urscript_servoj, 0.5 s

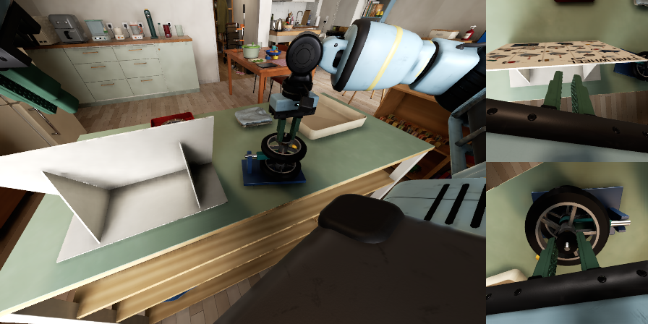R joints -15 112 56 110 107 -92 59, 453 -391 155, 0 0 -100, 38 92 0, 29. L joints 154 25 -83 99 -81 84 50, 505 25 343, 46 -25 -85, -48 -87 0, 15. Torso joints 343. Base. Camera 201 -49 428, 59 -43 -68, -59 -81 0
servoj([-0.2535, 1.9467, 0.9741, 1.9148, 1.8602, -1.6088, 1.0371]) # right
rq_move(188) # right
servoj([2.6959, 0.4281, -1.4495, 1.7262, -1.4105, 1.4631, 0.8687]) # left
rq_move(220) # left
set_torso([0.343])
set_base([0.000, 0.000, 0.0000])

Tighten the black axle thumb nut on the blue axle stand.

servoj([-0.2448, 1.9549, 0.9594, 1.9061, 1.8692, -1.6000, 1.6032]) # right
rq_move(253) # right
servoj([2.6949, 0.4298, -1.4498, 1.7274, -1.4109, 1.4624, 0.8682]) # left
set_base([0.000, 0.000, 0.0001])
